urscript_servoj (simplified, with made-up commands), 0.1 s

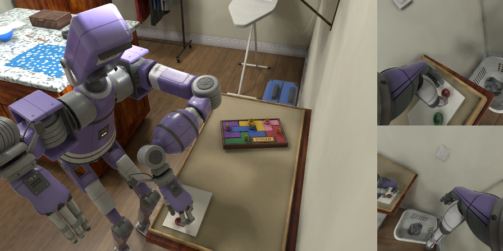R joints 116 87 -42 125 -86 98 -143, 378 -339 298, 0 0 -100, 100 0 0, 96, tips 15 -12 123, 21 106 124, 4 106 125, -13 107 122. L joints 120 9 -101 106 52 -82 97, 479 -96 46, 0 0 -100, -99 11 0, 34, tips 15 -22 125, 24 -71 126, 6 -71 125, -10 -40 66. Torso joints 409. Base. Camera 818 -436 854, -47 58 -67, 81 59 -5
right: servoj([2.0323, 1.5225, -0.7413, 2.1832, -1.5047, 1.7174, -2.4892])
right: rq_move(0)
right: set_thumb([0.015, -0.012, 0.123])
right: set_index([0.021, 0.106, 0.124])
right: set_middle([0.004, 0.106, 0.125])
right: set_ring([-0.013, 0.107, 0.122])
left: servoj([2.0975, 0.1600, -1.7669, 1.8530, 0.9050, -1.4237, 1.6969])
left: rq_move(165)
left: set_thumb([0.015, -0.022, 0.125])
left: set_index([0.024, -0.071, 0.126])
left: set_middle([0.006, -0.071, 0.125])
left: set_ring([-0.010, -0.040, 0.066])
set_torso([0.409])
set_base([0.000, 0.000, 0.0000])

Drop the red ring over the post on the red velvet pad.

left: servoj([2.0772, 0.1576, -1.7808, 1.8478, 0.8795, -1.4155, 1.7049])
left: set_ring([-0.010, -0.040, 0.065])
